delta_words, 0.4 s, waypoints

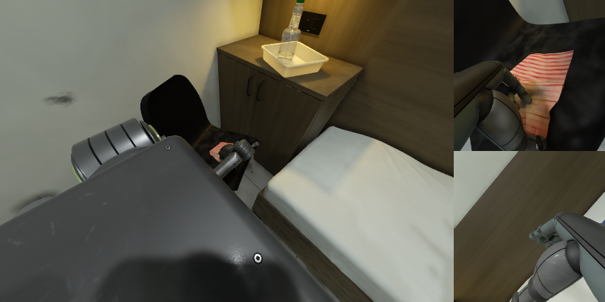R 804 442 -61, 0 1 100, 99 -13 1, 114, tips 18 -13 147, 25 124 148, 5 125 149, -15 125 145, -33 123 122. L 21 746 508, 1 100 -2, 63 -2 -78, 41, tips 15 -10 148, 18 -86 149, 8 -52 88, -12 -48 78, -25 -47 70. Camera 1202, 0 79 61, 100 0 0

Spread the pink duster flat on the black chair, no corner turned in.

R away 1 tipaway 0 L left 1 down 6 near 2 tipnear 1 close 10t503489500i500499500m500500500r500500500l500500501
